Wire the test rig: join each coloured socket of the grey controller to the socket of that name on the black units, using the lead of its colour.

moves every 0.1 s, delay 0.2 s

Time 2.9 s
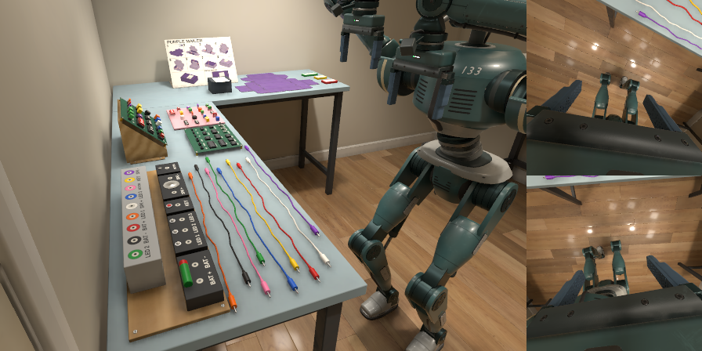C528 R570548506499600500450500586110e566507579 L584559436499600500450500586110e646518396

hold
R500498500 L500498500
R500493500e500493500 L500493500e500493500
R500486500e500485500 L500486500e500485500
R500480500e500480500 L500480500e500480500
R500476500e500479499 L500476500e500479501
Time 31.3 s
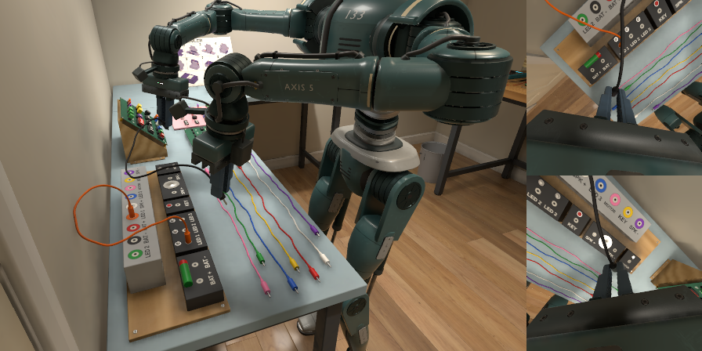C528 R434580472486599493406488532011e467520546 L478580386481596518551494586011e561525354

R499500434483511502500e501509464 L487498502515489512500
R500502435484509503500 L487500501513489512500
R501502435485507503500 L488501500510491511500
R502502436488505504500 L489501499504494509500
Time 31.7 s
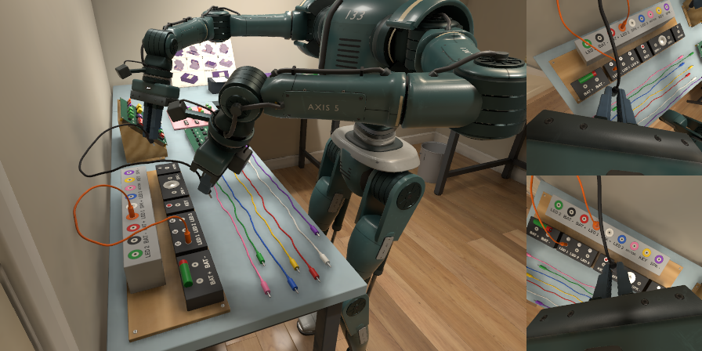C528 R432578443480593471413497550011e467524531 L472578387459584535537481591011e568529352

R502502437491503506500e515506452 L489501498498497507500
R503503438492501507500e519505448 L490503498495499506500
R504505442493500507500 L491506498494500506500
R504512454493500506500 L494515498493500506500
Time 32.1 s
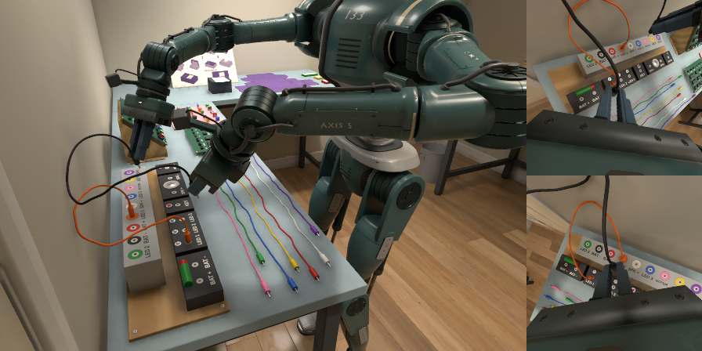C528 R432578415472585456418503557011e471528511 L467578387445575536531479592011e571531352

R503519469493500506500 L496526499493500506500
R500531484493499507500 L497542500493500506500e497510502
R499539494494499507500 L498553499493500506500e495514503
R500538499496500505500 L499552499495500504500
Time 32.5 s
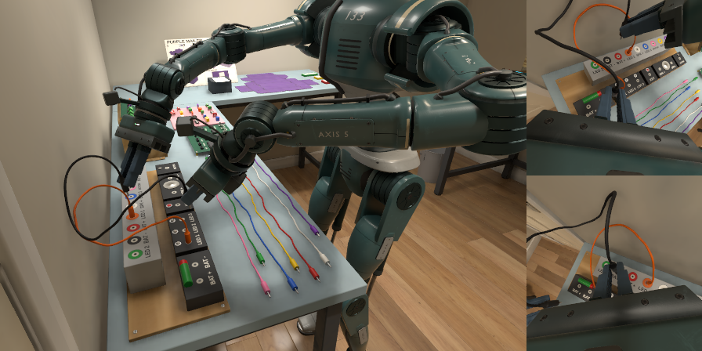C528 R434583395465578447418502557011e479534494 L464585386438573529533490594011e571534352

R500532500498500503500 L501544500498500502500
R500523500 L501532500499500501500
R500517501 L501524499
R500510501 L500515500
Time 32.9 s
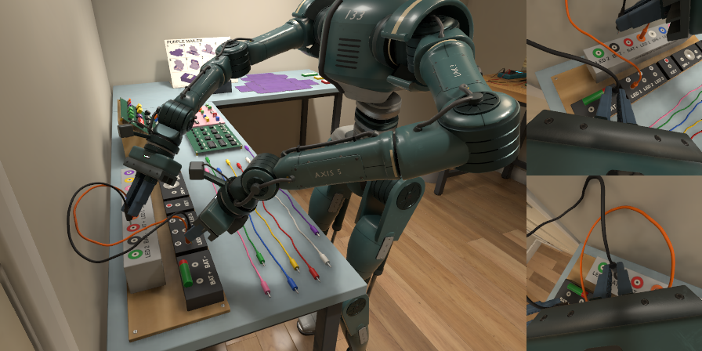C528 R433598393460571442418500557011e482543494 L463606386434571524533499594011e568540354

R500506501 L500509500
R501503500 L500504500
R501502500 L500502500
R500501500
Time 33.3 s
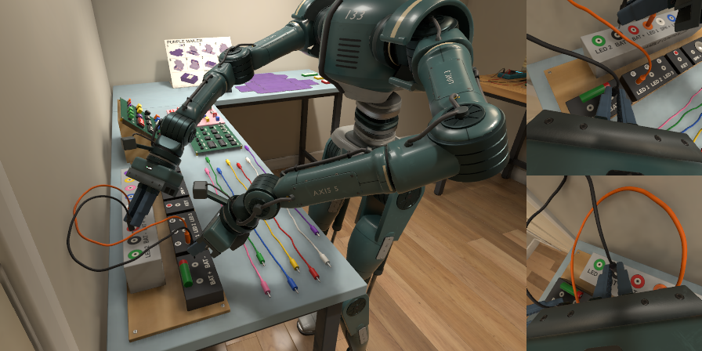C528 R433603393460571442417499556011e483546493 L463613386433571524533500594011e567544355

hold
hold
hold
R500502500 L500502499
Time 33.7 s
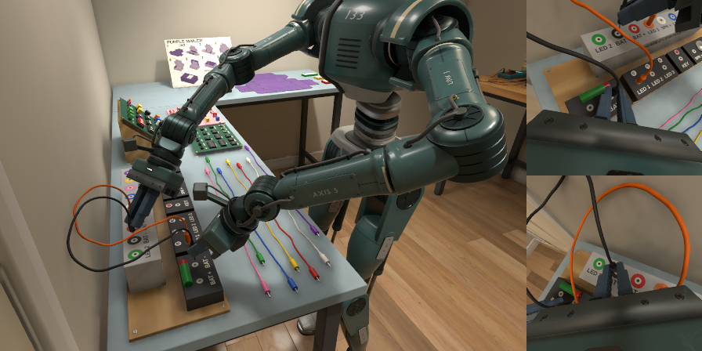C528 R433604393460571442417499556011e483546492 L463614386433571524533500594011e566544355

R499504500 L499504499
R499506500 L499506500
R499505500 L500505500
R500505500 L500505500
R500504501 L500504500
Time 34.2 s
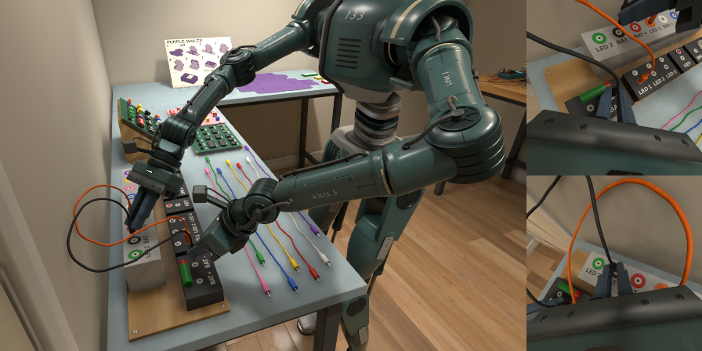C528 R433605393460571442417499556011e484547492 L463616385433571524533500594011e566545355

R500505500 L500504500
R500506500 L500505499
R500509500 L500508499
R500511501 L500513499
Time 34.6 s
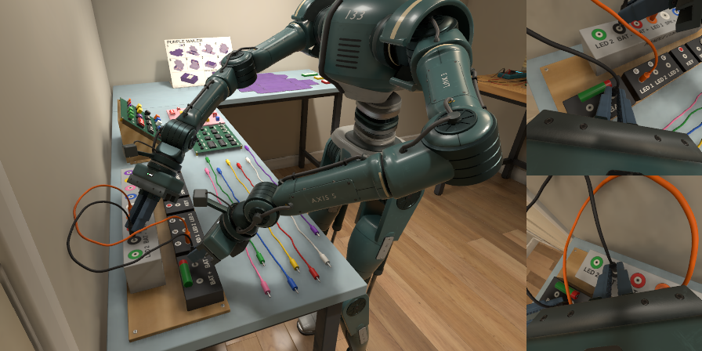C528 R433607393460571442417499556011e485548491 L463617385433571524533500594011e565545356

R501515502502500498500 L502519499499500497500
R502519504504500497500 L504524498498500495500
R503519505504500497500 L504519499498500495500
R504521506505501497500 L505520498499500494500
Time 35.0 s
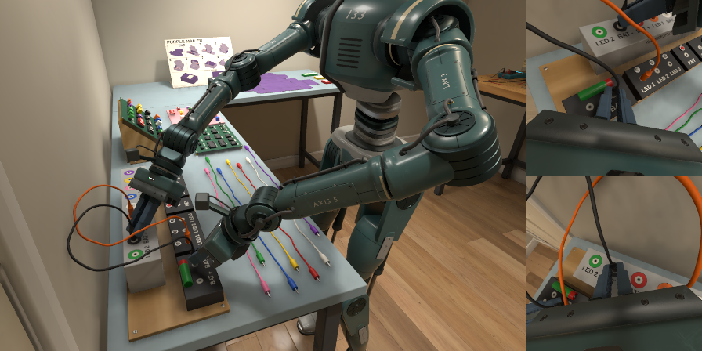C528 R433610393460570441417499556011e487550490 L463620385433570524533500594011e565547356

R504521506506501496500 L505520498
R504520506 L505519498
R503514504504500497500 L503513499500500496500
R501508502502500498500 L501507499500500498500e499496499
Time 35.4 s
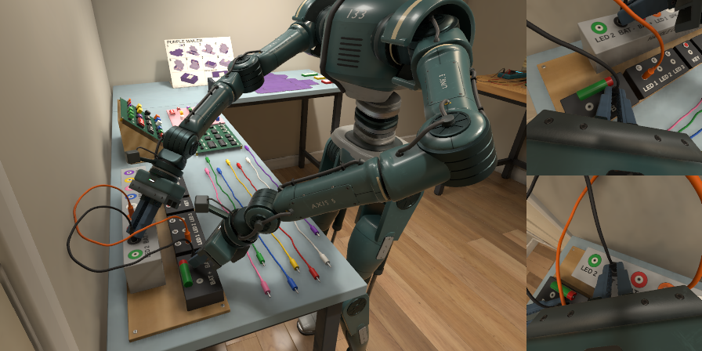C528 R433610393459570441418499557011e489551488 L463621385433571523533501594011e564547357

R501504501 L500503500500500498500e499495499
R500501501501500499500 L500500500500500499500
hold
L500499500
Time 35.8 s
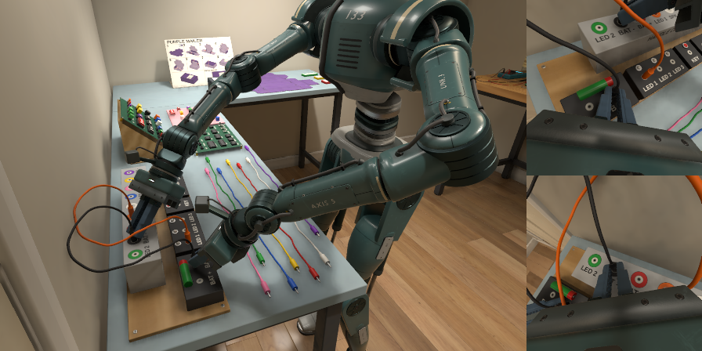C528 R433610393459570441418499557011e487550490 L463621385433570524533500594011e564546356

hold
hold
R500501500500500500511 L500500500501500500511
hold
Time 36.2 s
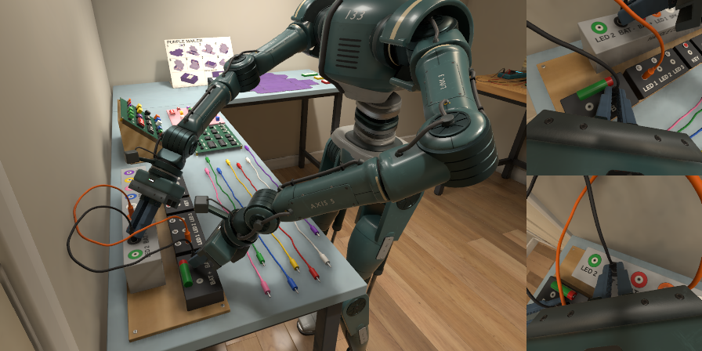C528 R433610393460570442417499556011e487550490 L463621385433571524533500594011e564546356

L500500500
R501499500
R501494501 L501499500
R502485503e486487510 L503496499
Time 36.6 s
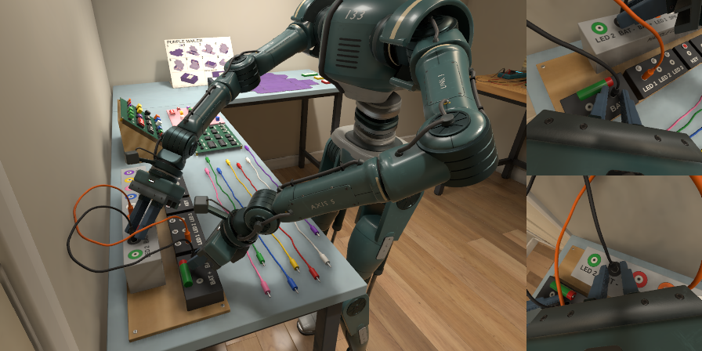C528 R433610393460570442417500556022e487550490 L463620385433570524533499594022e564546356

R502473505 L505492498499500500500
R502461505501500500500 L507488497499501499500
R502452504505498499500 L509486497497502496500
R501447504510495498500 L509484497493504493500
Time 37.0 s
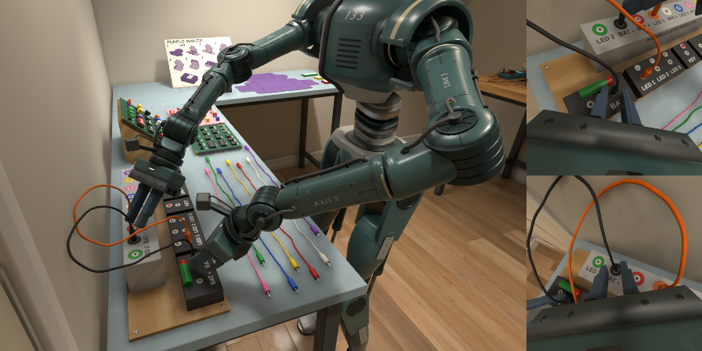C528 R434602395459571442418499557022e482545494 L465618385433571524534500594022e566545355

R502452509513493498500 L508484496491506491500
R503464516513493498500e495471504 L506486497491506490500
R504480527514493498500 L507488498490506489500
R506493539516493498500 L509487498488507488500
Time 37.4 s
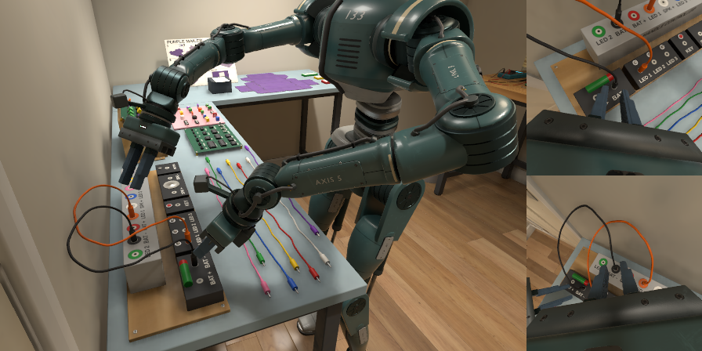C528 R435581399465580451413493550022e477533497 L468611383443580520540506592022e568540354

R509506549519492498506 L514489497486509486506
R510514555522490498500 L518492497485510484500
R511519558523489497500e491493523 L521496498484510483500e491495501
R511520559524489497500e492493521 L522499498484510483500e485493503
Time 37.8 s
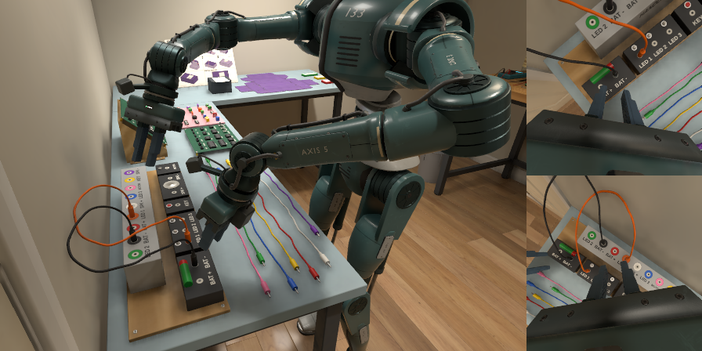C528 R438579417472591469408484536028e473525505 L473606382461592509552514584028e564534354

R511521559524489497500e494496518 L522502498484510483500e481491505
R511520559524489497500e495498516 L520502499484510483500e478492507
R511521559524489497500e496499515 L521505500484510483500e478495508
R511521559524489497500 L520505499483510483500
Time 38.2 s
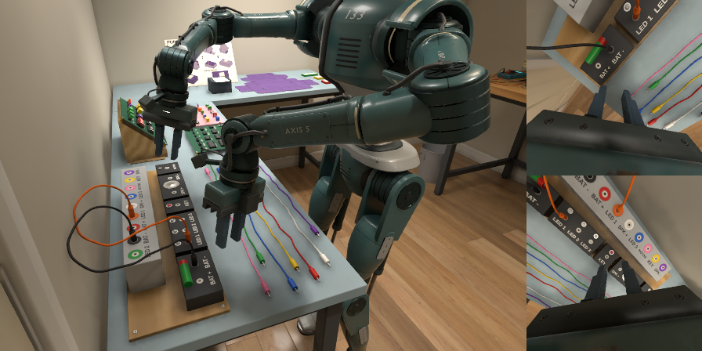C528 R443587439478597495404480517028e469523515 L481606381482598492566518573028e557531355

R511521558524489497500 L520506499483510482500
R510521558524489497500 L518508499484510483500
R510521558524489497500e498504510 L517510498484510483500
R511521558524489498500e498505507 L516512498484510483500
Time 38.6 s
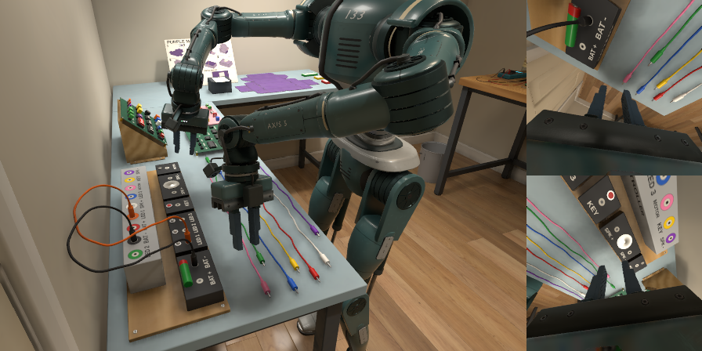C528 R448595464481595526402482494028e468523521 L490608381504595468580516558028e547530360

R511523556524489498500e499506505 L513514498484510483500
R510526555522490498500 L511517497485509484500
R507527546517493498500 L507516497488507488500
R505528533510496498500 L504514498493505493500
